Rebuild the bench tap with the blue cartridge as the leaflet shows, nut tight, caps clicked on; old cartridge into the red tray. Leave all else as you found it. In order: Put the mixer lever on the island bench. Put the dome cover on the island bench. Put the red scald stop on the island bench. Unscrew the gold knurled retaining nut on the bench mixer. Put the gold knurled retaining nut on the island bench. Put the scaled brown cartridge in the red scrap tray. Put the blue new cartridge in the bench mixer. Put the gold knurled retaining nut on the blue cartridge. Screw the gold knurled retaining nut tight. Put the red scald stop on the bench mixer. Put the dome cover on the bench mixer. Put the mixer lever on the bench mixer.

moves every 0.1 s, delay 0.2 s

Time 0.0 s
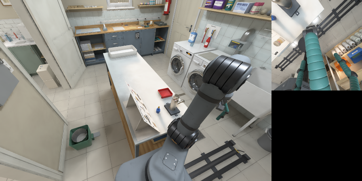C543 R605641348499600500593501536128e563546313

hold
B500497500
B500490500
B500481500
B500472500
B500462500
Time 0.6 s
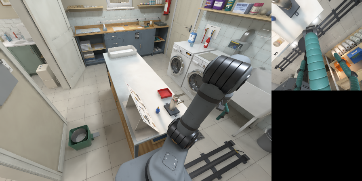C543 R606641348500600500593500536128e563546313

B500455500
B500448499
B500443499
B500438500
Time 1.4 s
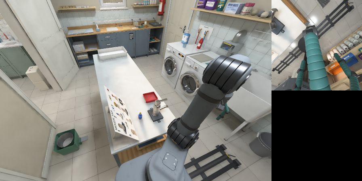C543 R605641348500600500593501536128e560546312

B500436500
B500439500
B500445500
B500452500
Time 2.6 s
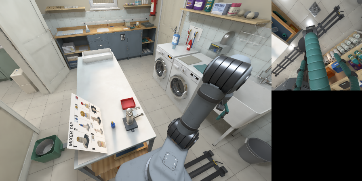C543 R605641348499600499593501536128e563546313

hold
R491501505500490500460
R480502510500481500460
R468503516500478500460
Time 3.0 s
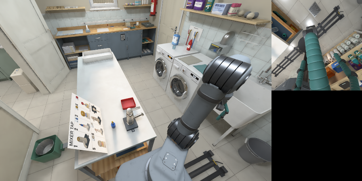C543 R605641348500600500592501538128e563546313

R460503520500477500460
R455504520500477500460
R452504519500478500463
R451504518500478500500
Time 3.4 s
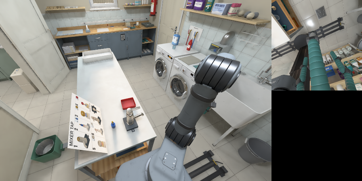C543 R590643355500600500574500567099e557545314

R450504517500478501500
R451504516500478501500
R450504515500478501500
R449504513501478501500
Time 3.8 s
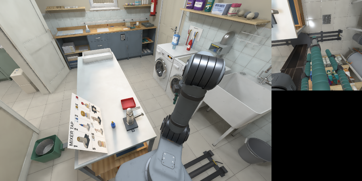C543 R568645363500600499547500588066e547545315

R449504511501478501500
R449504509500478501500
R449504509500478501500
R449504508500477501500
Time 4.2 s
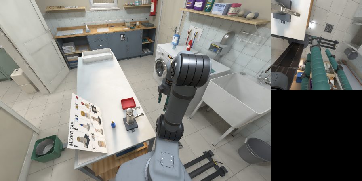C543 R545646368500600500514500599067e539545317

R449504505500477501500
R448504503501478501500
R448504503501478501500
R448504501500478500500
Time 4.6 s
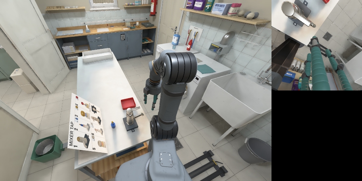C543 R523648370500600499479501598066e531545320

R449504500500478500500
R451504498500478501500
R455503497500478501500
R465503497501478501500
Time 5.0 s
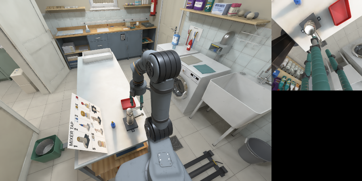C543 R500650370501600500447501585067e520546324

R476502498501479501500
R488501499500487501500
hold
R500500500
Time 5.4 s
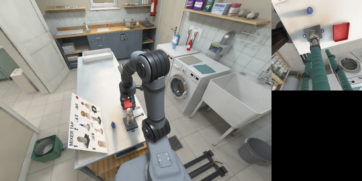C543 R486651369501600500423500564067e513547326

hold
R501501500
R502509497
R503518495
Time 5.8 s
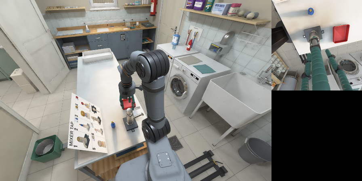C543 R486651369500600500422500563066e512547327

R502525496
R501527498
R501524499500499500500
R501518500
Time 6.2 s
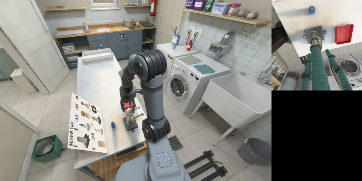C543 R486660367500600500422500563067e511548329

R500510500
hold
hold
R500499500500500500468
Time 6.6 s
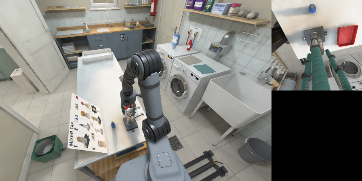C543 R487667367500600500422500562067e508550334

hold
hold
hold
hold
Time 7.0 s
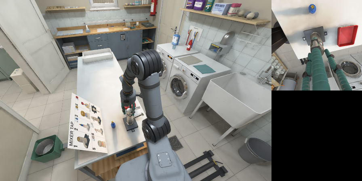C543 R487667367500600500422500562055e508550334

R500500499
hold
hold
hold
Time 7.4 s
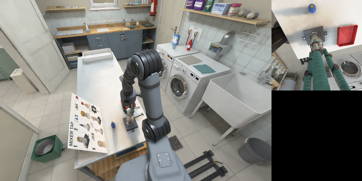C543 R487667367500600500422500562044e508550334

hold
hold
hold
R499495499
R499490499
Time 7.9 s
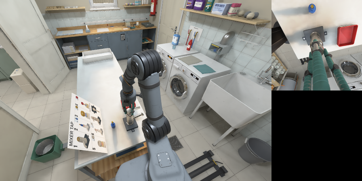C543 R487667367500600500422500562044e508550334

R499482499
R498475499500501501500
R490483502500506501500
R479491508500512500500
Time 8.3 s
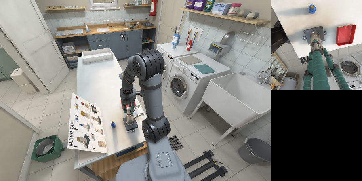C543 R486662367500600500422500563044e509549332

R466503512500515499500
R458513513500516500500
R457520514501516500500
R458525514501516501500
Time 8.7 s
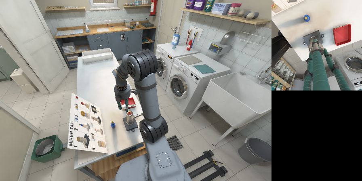C543 R475660371500600499435501576044e504549332

R461529513501515501500
R463533512501516501500
R466536511501516501500
R469540510501516501500
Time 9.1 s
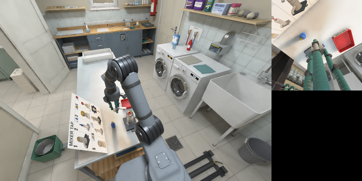C543 R457672376501600499455501589044e488558342

R475543508501515501500
R481545507501514501500
R488543504501512501500
R494539502501509501500
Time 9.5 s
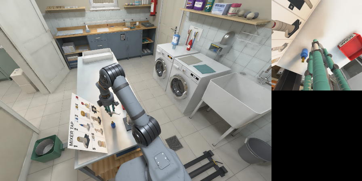C543 R445690380501600499478501598044e474572350

R498528501501505501500
R500516501
R500508500
R500505500500500500516
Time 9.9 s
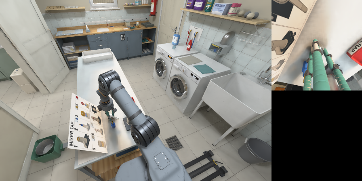C543 R442705381500600500489500599044e467584354

hold
hold
hold
hold
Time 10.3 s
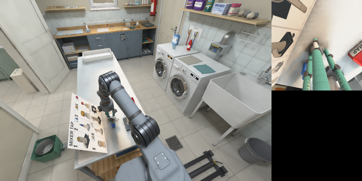C543 R442707381500600500489500599056e466586355

hold
R501490500
R501478500500500500514
R502465499
R505456498500501500500
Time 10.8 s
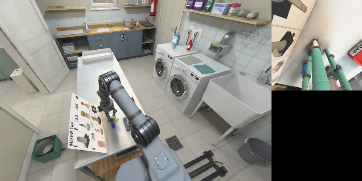C543 R442705381500600500489500599060e467584355

R512452496500507500500
R519453494499513500500
R526456492499517500500
R531459491499518499500
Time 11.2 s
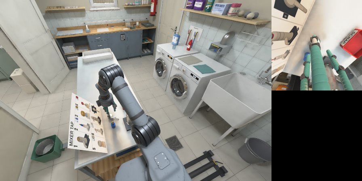C543 R445687380500600501494499600074e474571349

R535463490499518499500
R539467488499518499500
R542471487499519499500
R544475486499519500500
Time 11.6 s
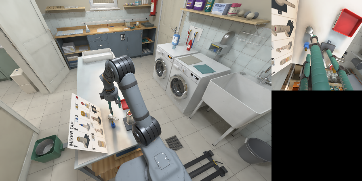C543 R458669376499600501519500598074e487557340

R546484486499518500500e528485477
R544494487499518499500e522490482
R532508489499517499500
R520522494499514499500
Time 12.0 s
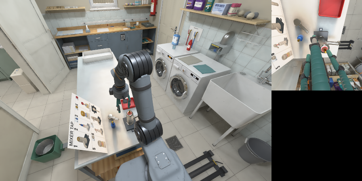C543 R477658371499600501546500589074e501549329

R509533498499508499500
R502537500
R500530500
R500519499
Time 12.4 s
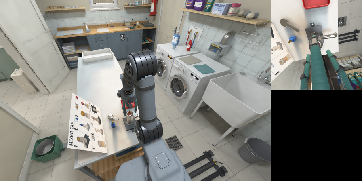C543 R487664368499600500562500578074e504549332

R500509499
hold
hold
R500500500500500500472
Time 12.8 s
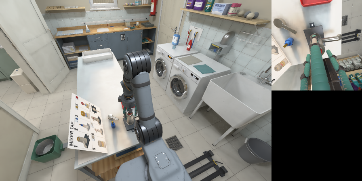C543 R487676368500600500563500578074e500552339

hold
hold
hold
hold
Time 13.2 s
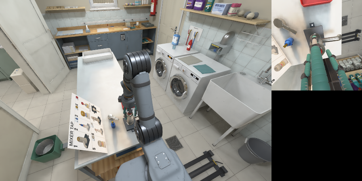C543 R487676368500600500563500578067e500552339

hold
hold
hold
hold
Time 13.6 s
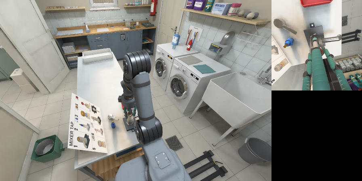C543 R487676368499600500563500578055e500552339

hold
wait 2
R500495499
R500489499
R500481499
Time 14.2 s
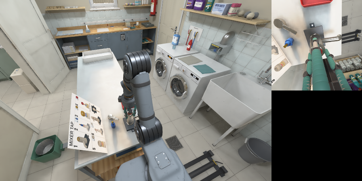C543 R487676368499600500563500578054e500552339

R500478500
R500474501
R500469502
R498469503
